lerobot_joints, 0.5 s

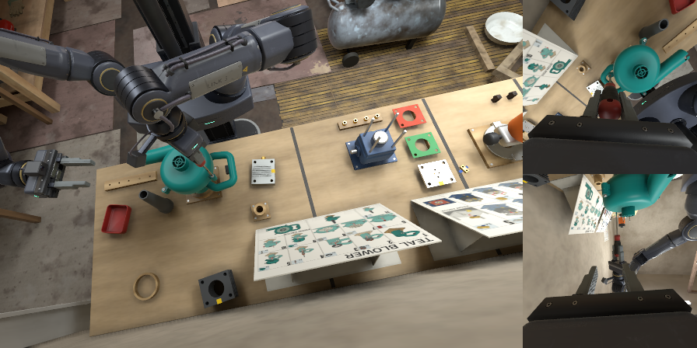R joints 52 22 27 106 54 83 -129, 405 -196 336, 18 98 -7, -98 18 -1, 45. L joints 13 46 78 83 -54 105 -165, 421 75 343, 0 0 -100, -74 -67 0, 32. Torso joints 526. Base. Camera 714 242 888, -36 -3 -93, 19 98 -10
{"right_j1.pos": 52.5, "right_j2.pos": 22.3, "right_j3.pos": 27.2, "right_j4.pos": 105.5, "right_j5.pos": 53.9, "right_j6.pos": 83.5, "right_j7.pos": -128.9, "right_grip.pos": 41, "left_j1.pos": 12.7, "left_j2.pos": 46.0, "left_j3.pos": 77.6, "left_j4.pos": 82.6, "left_j5.pos": -53.6, "left_j6.pos": 105.0, "left_j7.pos": -165.4, "left_grip.pos": 29, "t1.pos": 525.7, "forward.pos": 0.0, "left.pos": 0.0, "turn_left.pos": 0.0}

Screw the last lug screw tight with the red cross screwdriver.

{"right_j1.pos": 52.5, "right_j2.pos": 22.2, "right_j3.pos": 27.2, "right_j4.pos": 105.5, "right_j5.pos": 53.9, "right_j6.pos": 83.5, "right_j7.pos": -128.9, "right_grip.pos": 41, "left_j1.pos": 12.4, "left_j2.pos": 45.7, "left_j3.pos": 78.2, "left_j4.pos": 81.5, "left_j5.pos": -53.5, "left_j6.pos": 106.2, "left_j7.pos": -163.9, "left_grip.pos": 20, "t1.pos": 525.2, "forward.pos": 0.2, "left.pos": 0.2, "turn_left.pos": 0.0}
